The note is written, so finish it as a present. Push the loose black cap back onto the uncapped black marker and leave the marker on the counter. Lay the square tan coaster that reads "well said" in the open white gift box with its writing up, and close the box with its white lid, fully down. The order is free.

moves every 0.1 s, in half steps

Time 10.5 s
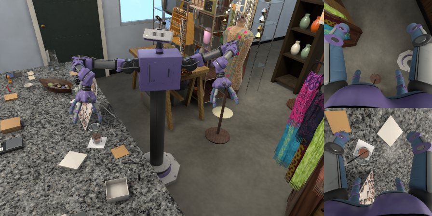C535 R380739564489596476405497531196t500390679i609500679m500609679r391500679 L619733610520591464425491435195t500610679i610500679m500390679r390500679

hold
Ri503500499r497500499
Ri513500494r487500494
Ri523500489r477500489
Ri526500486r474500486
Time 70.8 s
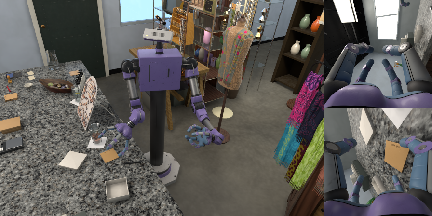C535 R421782540433558453574558465159t500411679i590500679m500590679r411500678 L554758541419457459442571540044t500532679i531500678m500468679r468500679

R498512498
R495524497
R495526497
R500520500
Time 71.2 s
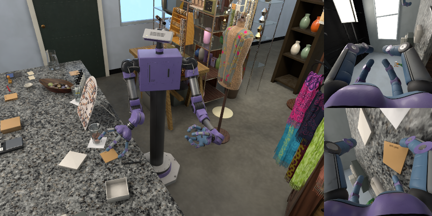C535 R420786540433558453574558465159t500411679i590500679m500590679r411500678 L554758541419457459442571540044t500532679i531500678m500468679r468500679

R500514500
R500512500
R500508500
hold
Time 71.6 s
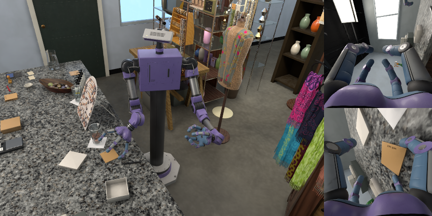C535 R420788540433558453574558465159t500411679i589499679m500589679r411500678 L554758541419457459442571540044t500532679i531500678m500468679r468500679

hold
hold
R500504500t500512500i488501500m501488500r513500500
R500508500
R500508500t500510500i488501500m501488500r513500500
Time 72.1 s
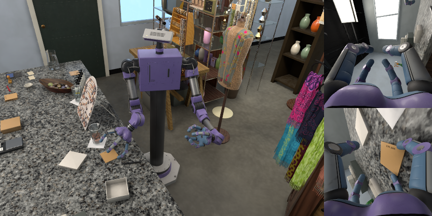C535 R421789540433558453574558465142t500420679i581500679m500581679r420500679 L554758541419457459442571540044t500532679i531500678m500468679r468500679

R500506500t500505500i495500500m500495500
R500504500i496500500m500495500
R500504500t500495500i499501500m501499500
R500506500t500499500i489501500m501489500r511500500
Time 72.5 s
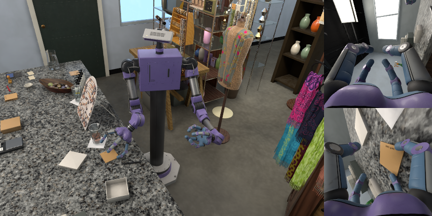C535 R421790540433558453574558465134t500421679i575499679m499575679r426500679 L554758541419457459442571540044t500532679i531500678m500468679r468500679

Rt500510499i478501498m501478498r521500498
R498506498t500518499i471502496m502471496r529500496
R498504498t500502500i502504500m504502500r492500501
Ri506505500m505506500
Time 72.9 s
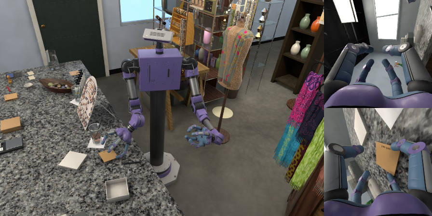C535 R420791540433558453574558465119t500431679i570494679m494570679r440500678 L554758541419457459442571540044t500532679i531500678m500468679r468500679

Ri508507500m507508500
Ri505507500m507505500
Ri505508500m508504500
Ri504509500m509504500
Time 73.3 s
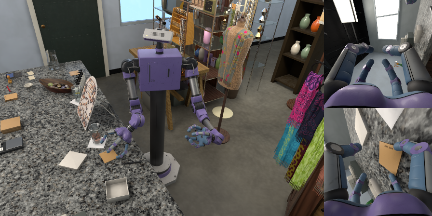C535 R420790540433557453574558465128t500427679i574497679m497574679r427500679 L554758541419457459442571540044t500532679i531500678m500468679r468500679

hold
Ri489503500m503489500
Ri488504500m504488500
Ri489504500m504489500
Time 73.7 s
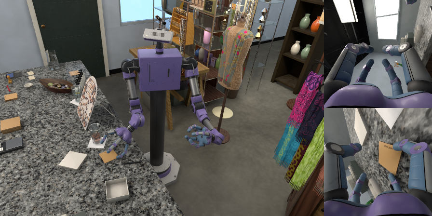C535 R421790540433558453574558465126t500427679i572495679m496572679r427500679 L554758541419457459442571540044t500532679i531500678m500468679r468500679

Ri492506500m506492500
Rm506493500
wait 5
R500488498
R497472496500498502500
R493450485498490502500
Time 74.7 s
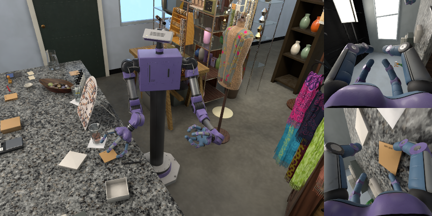C535 R420789540433558453574558465126t500427679i572496679m496572679r427500679 L554758541419457459442571540044t500532679i531500678m500468679r468500679

R490440469500482500500
R491448437500474498500
R497462409500468498500
R511472398500466500500
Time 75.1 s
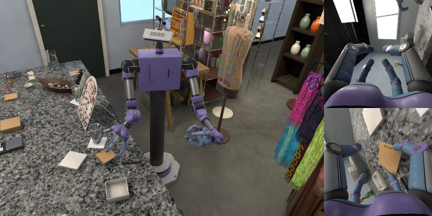C535 R419778530441558444578558477126t500427679i572496679m496572679r427500679 L554758541419457459442571540044t500532679i531500678m500468679r468500679

R523472397500466500500
R532472399500464500500
R531470402500460500500
R529472406498460498500
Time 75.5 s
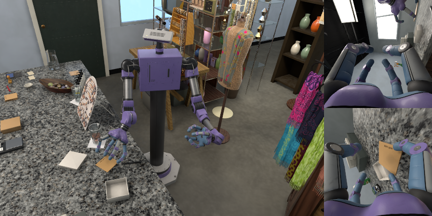C535 R425772505459558430581558501126t500427679i572496679m496573679r427500679 L554758541419457459442571540044t500532679i531500678m500468679r468500679

R528472408498460498500
R527476413500460498500
R525478415502458498500
R526482419502460498500
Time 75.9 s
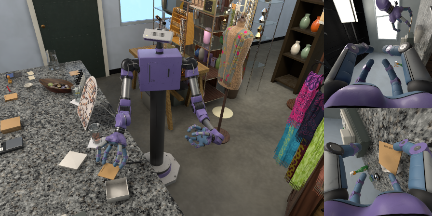C535 R432766486480559422578557524126t500427679i572496679m496573679r427500679 L554758541419457459442571540044t500532679i531500678m500468679r468500679

R527484423504460499500
R528486431510462498500
R524490440514464499500
R521498453520468500500
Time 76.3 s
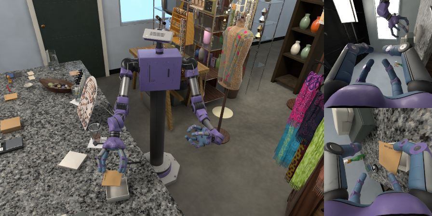C535 R438764471502565424569555548126t500427679i572496679m496573679r427500679 L554758541419457459442571540044t500532679i531500678m500468679r468500679

R517510466527474503500
R514516481531478504500
R515518493529480504500
R510514500523486503500
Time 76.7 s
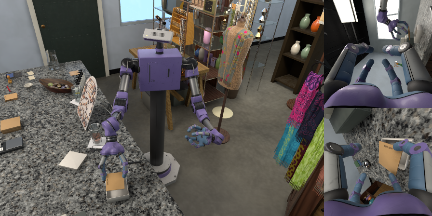C535 R441767467512579440557544569126t500427679i572496679m496573679r427500679 L554758541419457459442571540044t500532679i531500678m500468679r468500679

R507510503517492503500
R504506501509496502500
R502502502504498501500
hold
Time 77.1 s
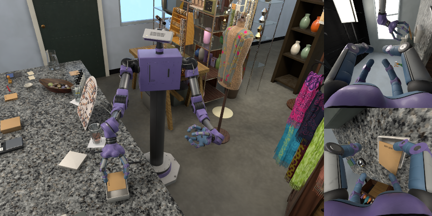C535 R442769467513584447554539575126t500427679i572496679m496573679r427500679 L554758541419457459442571540044t500532679i531500678m500468679r468500679

R500500500
hold
hold
R502514489496498499500
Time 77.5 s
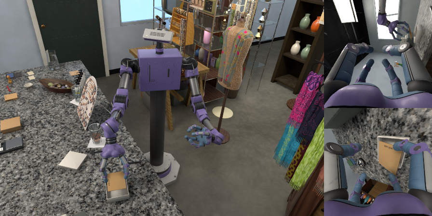C535 R442769467513584447554538575126t500427679i572496679m496573679r427500679 L554758541419457459442571540044t500532679i531500678m500468679r468500679

R505530483494498499500
R503542485496498499500
R503542493
R500542500
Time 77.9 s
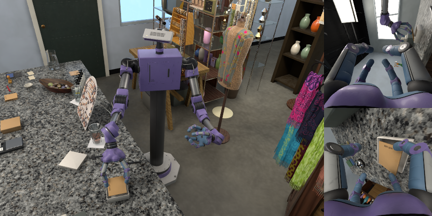C535 R443776465515582445553540575126t500427679i572496679m496573679r427500679 L554758541419457459442571540044t500532679i531500678m500468679r468500679

R500540500
R500532500
R500520500
R500510500
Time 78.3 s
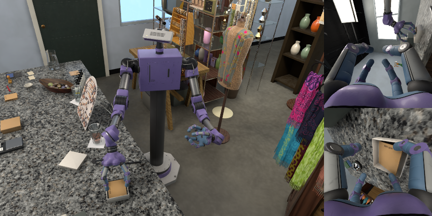C535 R443783465515582445553540575126t500427679i572496679m496573679r427500679 L554758541419457459442571540044t500532679i531500678m500468679r468500679

R500504500
hold
hold
Ri509500500m500509500
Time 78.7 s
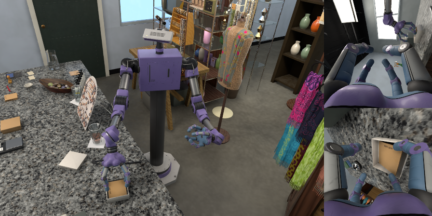C535 R443784465515582445553540575127t500427679i572496679m496573679r427500679 L554758541419457459442571540044t500532679i531500678m500468679r468500679

Ri512500500m500512500
Ri513499499m499513499
Ri508500499m500510499
hold
Ri504500499m500506499
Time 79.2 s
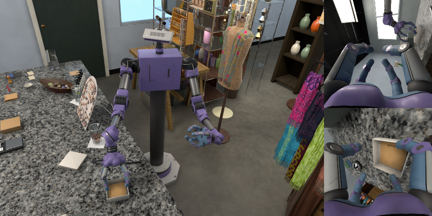C535 R443783465515582445553540575134t500427679i580497679m497580679r427500679 L554758541419457459442571540044t500532679i531500678m500468679r468500679

Ri502499500m500504500
Ri500499501m500502500
Ri498499501m500500501
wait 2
R502488500i499501500m501498500
R502472500i500502499
R500452500m502499499
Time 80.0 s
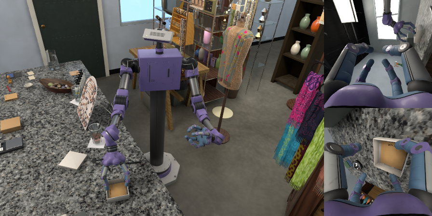C535 R443781465515582445553540575132t500427679i577497679m497578680r427500679 L554758541419457459442571540044t500532679i531500678m500468679r468500679

R500446500i502502500m502501500
R500464500m502502500
R500488500m501502500
Ri501501500
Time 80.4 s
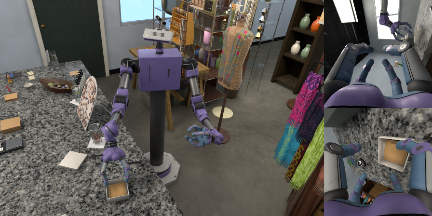C535 R443773465515582445553540575132t500427679i579499679m499578679r427500679 L554758541419457459442571540044t500532679i531500678m500468679r468500679

hold
hold
Rt500494501i505501500m501506500r494500501
Rt500475500i522500498m501523498r475500499
Rt500454490i541500491m500541491r456500492
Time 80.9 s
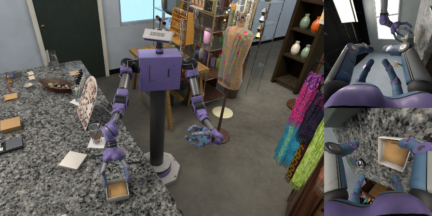C535 R443773465515582445553540575163t500410680i592500679m500593679r412500680 L554758541419457459442571540044t500532679i531500678m500468679r468500679

Rt500449482i545500486m500545486r451500486
Rt500462481i538500484m500538484r458500483
hold
hold
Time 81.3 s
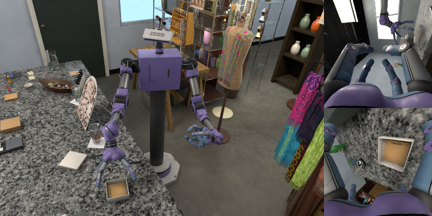C535 R443773465515582445553540575196t500366663i636500663m500637663r364500663 L554758541419457459442571540044t500532679i531500678m500468679r468500679

Rt500494494
Rt500499498
Rt500506505i498500501m500497501r502500501
R493498504502504500500t500510508i487500507m500487507r513500507
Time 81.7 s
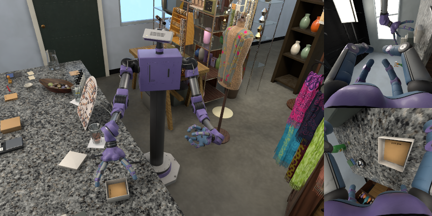C535 R443773465515582445553540575196t500367662i636500663m500636663r364500663 L554758541419457459442571540044t500532679i531500678m500468679r468500679

R482496510506512501500t500512509i487500507r513500507
R465496518511520502500t500500499i499500501m500498501r502500501
R452496524513528501500t500506503i490500504m500490504r510500504
R438500527513534503500t500501501i497500502m500497502r503500502
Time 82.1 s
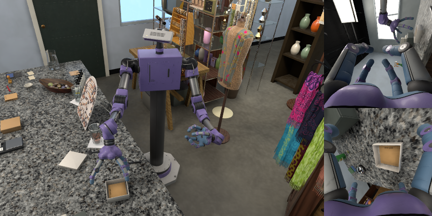C535 R434773469505586450565535567196t500375667i625500669m500625669r376500669 L554758541419457459442571540044t500532679i531500678m500468679r468500679

R430506529512534508500t500501502
R426512528510534510500t500500502
R422520527508534511500t500505502i490500504m500491504r509500504
R422522527506536511500t500501500i499500500m500499500r500499500
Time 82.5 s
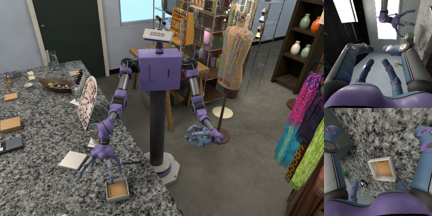C535 R420775474490589456577535554196t500376670i622500670m500623670r378500671 L554758541419457459442571540044t500532679i531500678m500468679r468500679

R424520526506536511500t500500501
R429514523504536509500t500498500i505500498r495500498
R435512522502536510500
R441508522500538508500
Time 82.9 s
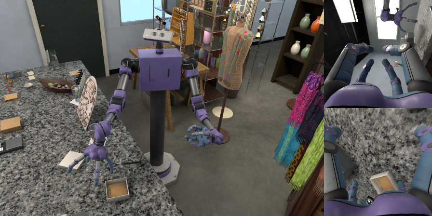C535 R404779480473589463586540533196t500376670i624500670m500623670r376500670 L554758541419457459442571540044t500532679i531500678m500468679r468500679

R443504522497538507500m500501500
R446500524495536507500
R448498523496536509500
R450496525494536509500
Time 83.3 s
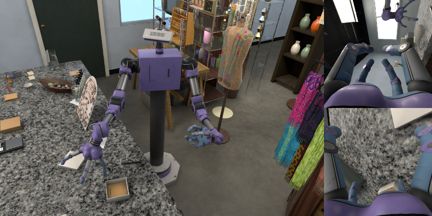C535 R390779486458586471589545504196t500376670i624500670m500624670r376500670 L554758541419457459442571540044t500532679i531500678m500468679r468500679

R452496524494536509500
R454498526494536509500
R458496525494534511500
R459496527492534512500
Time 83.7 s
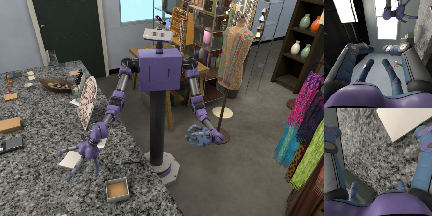C535 R380778491445581479583551479196t500376670i624500670m500624670r376500670 L554758541419457459442571540044t500532679i531500678m500468679r468500679

R457496527492534512500
R459494529491534514500
R461492529491532516500
R466494532492532518500
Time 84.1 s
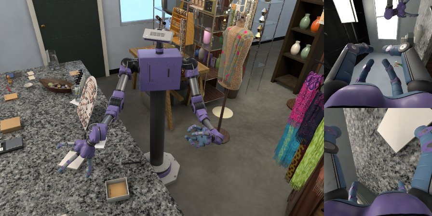C535 R371776498433573488570556456196t500376670i624500670m500624670r376500670 L554758541419457459442571540044t500532679i531500678m500468679r468500679

R468494531490530520500
R474494532492528522500
R478492533495526526500
R483492534498526529500
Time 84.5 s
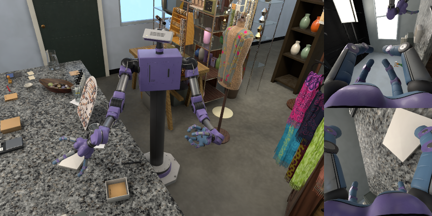C535 R365774505420561500549564440196t500376670i624500670m500624670r376500670 L554758541419457459442571540044t500532679i531500678m500468679r468500679

R485492536498524531500
R484488540498522531500
R479490547498522529500
R472490553494524528500
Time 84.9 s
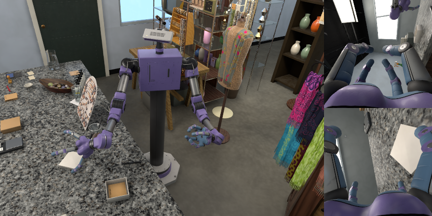C535 R361771515410542513523570432196t500376670i624500670m500624670r376500670 L554758541419457459442571540044t500532679i531500678m500468679r468500679

R466492560491524526500
R468492554492520520500
R476494540495516513500
R486496523497510507500
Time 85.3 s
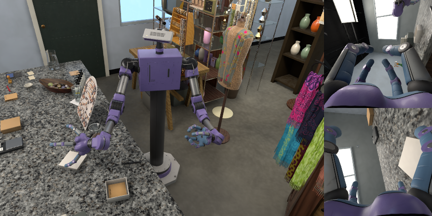C535 R355769525408531523505568426196t500376670i624500670m500624670r376500670 L554758541419457459442571540044t500532679i531500678m500468679r468500679

R494500511498504502500
R497500505
hold
hold
